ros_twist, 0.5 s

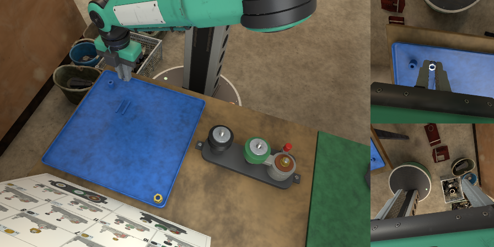R 398 -381 1160, 0 1 -100, 0 -100 -1, 110. L 427 -47 891, 0 0 -100, -6 100 0, 12. Camera 822 317 1472, -48 -20 -85, -44 89 4

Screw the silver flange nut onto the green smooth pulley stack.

right_twist: {linear: {x: 0.000, y: 0.001, z: 0.000}, angular: {x: 0.00, y: 0.00, z: 0.00}}
right_gripper: {position: 0.110}
left_twist: {linear: {x: 0.034, y: 0.213, z: 0.082}, angular: {x: 0.01, y: 0.00, z: 0.88}}
left_gripper: {position: 0.000}
